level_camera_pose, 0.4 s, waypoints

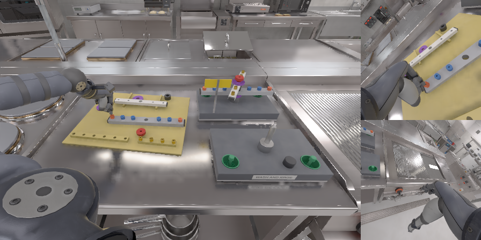R 516 148 3, 0 100 0, 66 0 75, 96, tips 15 -12 123, 21 106 124, 4 106 125, -13 107 122, -28 104 102. L -292 440 587, 0 100 0, -15 0 -99, 0, tips 21 -44 80, 17 -48 125, 6 -44 75, -10 -40 66, -23 -38 59. Base. Head 41 39. Camera 499, 0 64 77, 100 0 0
R629537251500600500566500575096t500500500i500500500m500500500r500500500l500500500 L427610397500600500485500401000t500500500i500500500m500500500r500500500l500500500 B500500500 E500500

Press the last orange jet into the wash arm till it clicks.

L426616395500600500485500401000r500500501
